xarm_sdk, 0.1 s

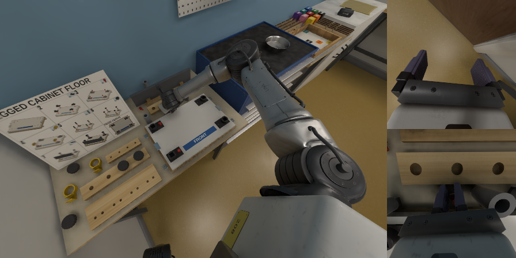R 614 -316 866, 49 -14 -86, -11 -99 10, 15. L 78 361 393, -31 43 -84, 93 31 -19, 94. Base. Head -51 62. Camera 201 -50 1472, 30 -37 -88, -78 -63 0
right.set_servo_cartesian([613.9, -316.0, 865.9, 173.5, -29.8, -3.0])
right.set_gripper_position(134)
left.set_servo_cartesian([78.2, 361.4, 392.7, -167.6, -30.2, 102.1])
left.set_gripper_position(850)
base.move(0.0, 0.0, 0.0)
head.move(-51.2, 61.9)

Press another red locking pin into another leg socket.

right.set_servo_cartesian([612.7, -317.0, 884.0, 173.7, -29.7, -2.9])
right.set_gripper_position(127)
left.set_servo_cartesian([77.8, 361.9, 392.9, -167.6, -30.2, 102.1])
head.move(-51.1, 61.9)
